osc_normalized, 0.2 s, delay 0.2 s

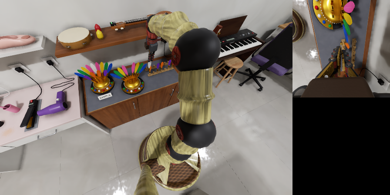R 684 -57 283, 21 -3 -98, 97 10 21, 2. Base. Camera 41 171 809, 49 -15 -86, -29 -96 0

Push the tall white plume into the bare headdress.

[-0.022, 0.299, 0.073, 0.040, 0.077, -0.003, 1.00, 0.000, 0.000, 0.000]
